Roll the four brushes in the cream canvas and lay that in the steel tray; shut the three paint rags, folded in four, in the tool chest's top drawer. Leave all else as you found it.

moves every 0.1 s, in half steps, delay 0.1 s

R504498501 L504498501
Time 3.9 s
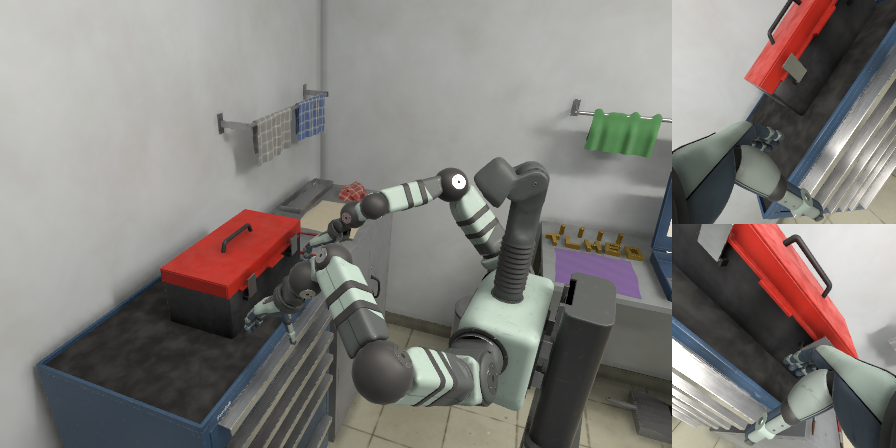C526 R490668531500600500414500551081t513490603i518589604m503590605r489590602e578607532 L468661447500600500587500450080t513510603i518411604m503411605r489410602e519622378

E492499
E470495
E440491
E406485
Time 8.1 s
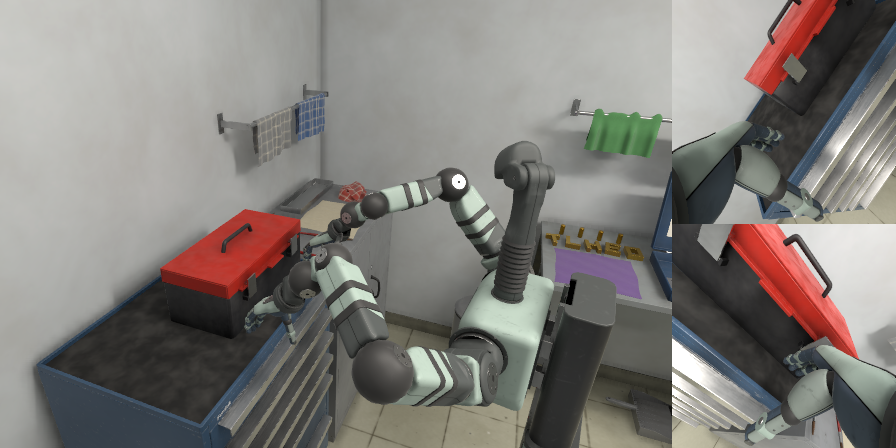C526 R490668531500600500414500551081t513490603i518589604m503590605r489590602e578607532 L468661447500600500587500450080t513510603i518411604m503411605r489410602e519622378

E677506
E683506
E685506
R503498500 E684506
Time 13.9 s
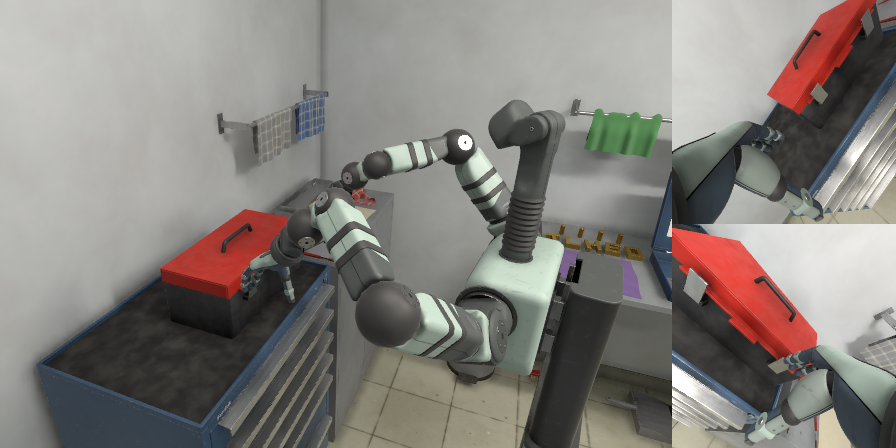C526 R490639531500600500414500551081t513490603i518589604m503590605r489590602e578581532 L468632447500600500587500450080t513510603i518411604m503411605r489410602e520596378

R504458501e497460501 L503458502e498458503
R504462501e497462501 L503460499e497460501
R504472501e495466504 L504470501e496466499
R504486501e494482501 L504486501
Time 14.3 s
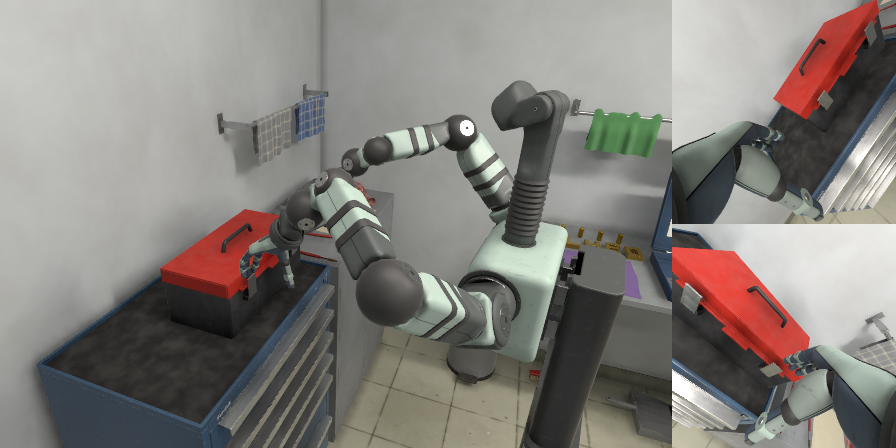C526 R490631531500600500414500551081t513490603i518589604m503590605r489590602e578572532 L468624447500600500587500450080t513510603i518411604m503411605r489410602e520587378

hold
L502498501
R502496501
hold
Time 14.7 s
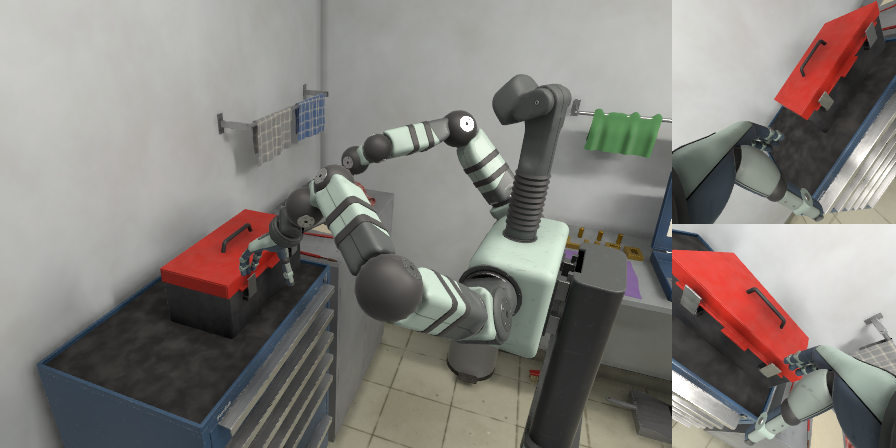C526 R490630531500600500414500551081t513490603i518589604m503590605r489590602e578569532 L468624447500600500587500450080t513510603i518411604m503411605r489410602e519585378

hold
B501497501
B504491502
B508482504
B511473507
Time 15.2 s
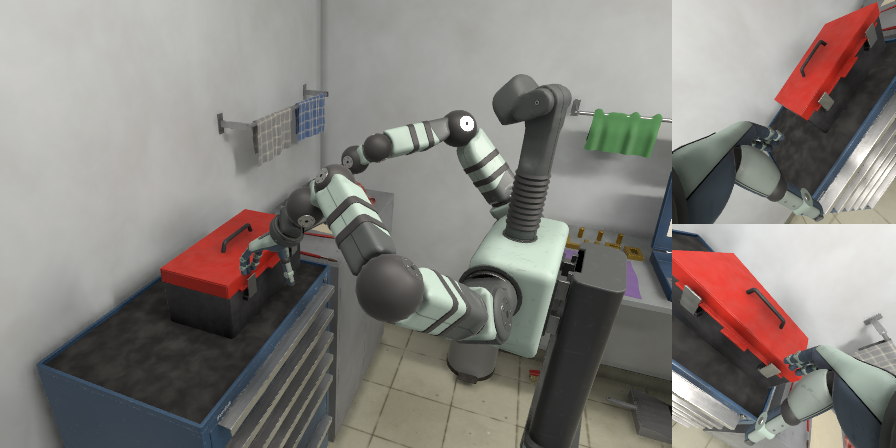C526 R490630531500600501414499551081t513490603i518589604m503590605r489590602e578569534 L468623447500600501587500450080t513510603i518411604m503411605r489410602e520585380

B515464509
B518457510
B521451511
B523446513
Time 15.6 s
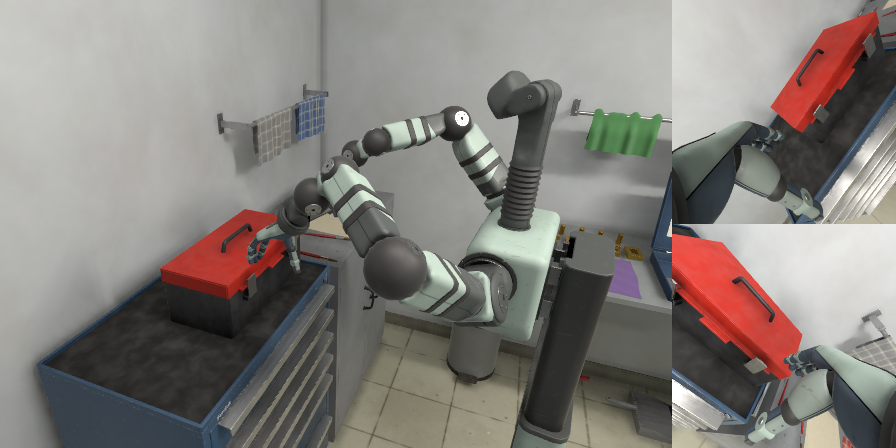C526 R490630548500600500412500548081t513490603i518589604m503590605r489590602e578569555 L471623463500600500588500453080t513510603i518411604m503411605r489410602e525584399

B525442515
B526439515
B527437515
B528436515
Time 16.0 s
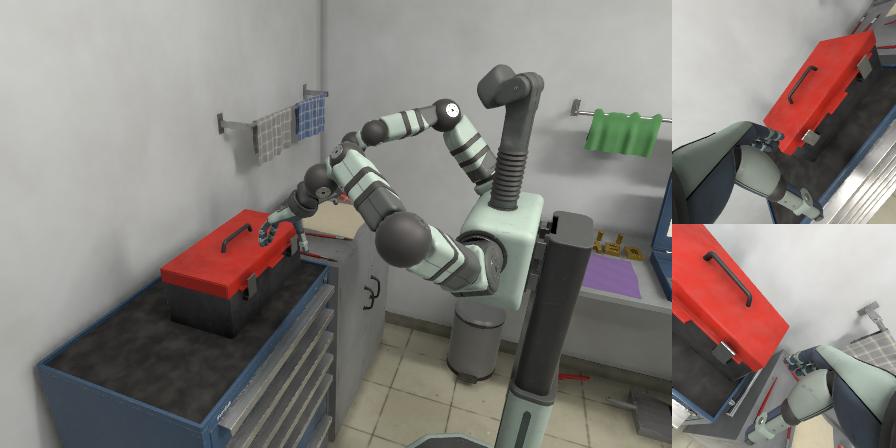C526 R490630566500600500411500545081t513490603i518589604m503590605r489590602e577569574 L473623481500600500590500456080t513510603i518411604m503411605r489410602e529585416

B527437516
B526438515
B525441514
B524445513
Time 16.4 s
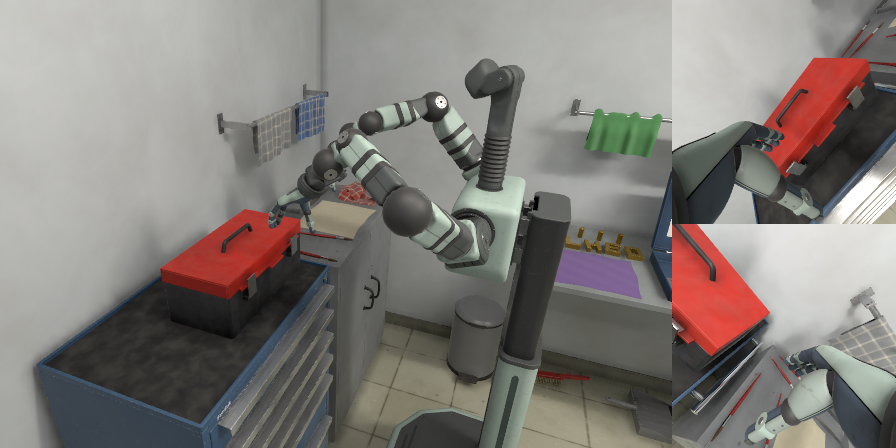C526 R488630594500600500408500540081t513490603i518589604m503590605r489590602e574569609 L476623508500600500592500461080t513510603i518411604m503411605r489410602e536585448

B521450512
B519456511
B515464509
B512471508
